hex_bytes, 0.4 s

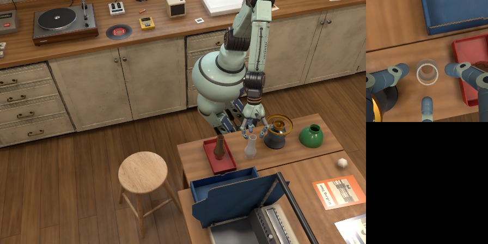R 278 1191 968, 2 91 -40, -89 20 41, 59, tips 0 -37 147, 32 18 147, -33 19 146. Base. Camera 2130, -2 75 66, 100 3 0

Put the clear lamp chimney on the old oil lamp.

7CC81B93E800800800B1A80084C8007CD7DC8008387E2800800800800
